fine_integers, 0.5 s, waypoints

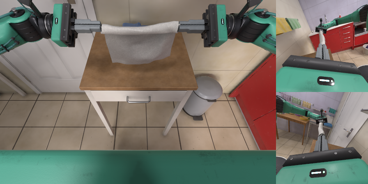R 517 -134 1064, 0 100 -1, 88 0 47, 3. L 511 122 1068, -1 -100 0, -88 1 -47, 2. Base. Head 0 56. Camera 125 0 1293, 56 0 -83, 0 -100 0
51695,-13374,106398,-9441,-15630,-15584,254,51078,12231,106810,9279,-15622,15461,240,0,0,0,9,9773

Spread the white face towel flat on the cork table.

52495,-13374,106198,-6941,-18036,-18081,9,51878,12232,106610,6690,-18019,17951,8,-7,-4,0,9,9643
